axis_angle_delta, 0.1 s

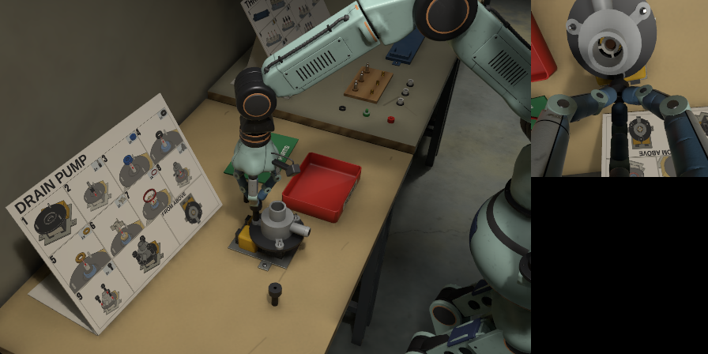R 451 344 133, 0 0 -100, 53 85 0, 8, tips 0 -12 146, 10 6 147, -10 6 147. Base. Camera -73 1094 976, 42 -63 -65, -83 -56 1

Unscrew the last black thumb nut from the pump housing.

position: 0.0 0.0 -0.1; rotation: 0.00 0.00 -1.00 30.0; gripper: 0.8; thumb: 0.0 -0.1 0.1; index: 0.0 0.0 0.0; middle: 0.0 0.0 0.0
base: 0.0 0.0 0.0
